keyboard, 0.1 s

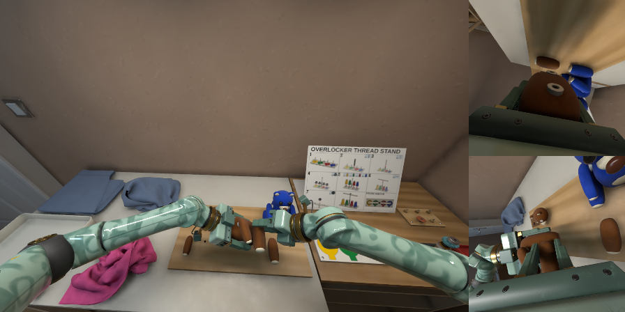R 82 478 252, -65 66 37, 70 71 -3, 30. L 38 520 248, 81 58 -4, 4 1 100, 74. Base. Camera 658, 0 62 79, 100 0 0

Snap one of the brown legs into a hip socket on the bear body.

R> a2 f4 x30 L> x9
